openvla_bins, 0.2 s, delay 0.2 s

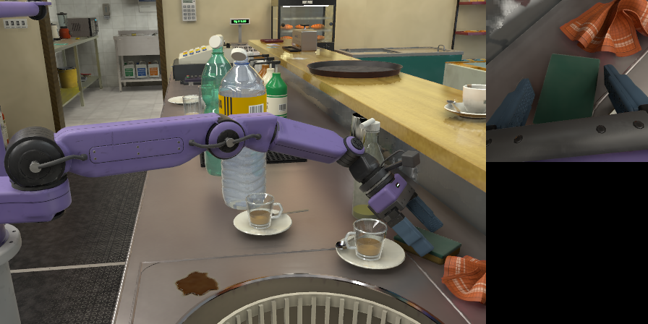R 350 138 868, 66 73 -16, -51 29 -81, 94. Camera 448, -2 -95 -32

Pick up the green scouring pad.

128 128 128 128 128 128 255
